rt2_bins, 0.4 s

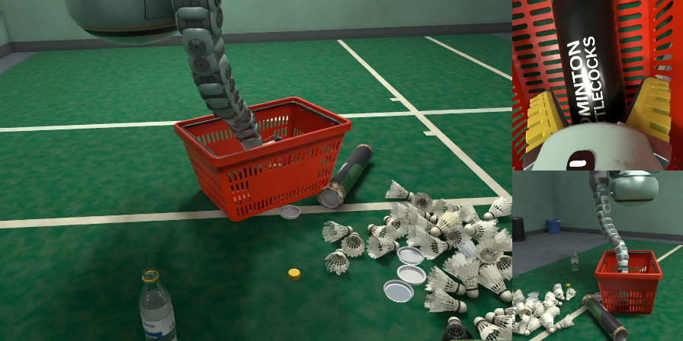R 166 305 77, 9 33 -94, 96 -29 -1, 83. Camera 1049 -671 783, -61 64 -46, 74 68 -3

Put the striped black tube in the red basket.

0 128 128 146 128 128 128 14
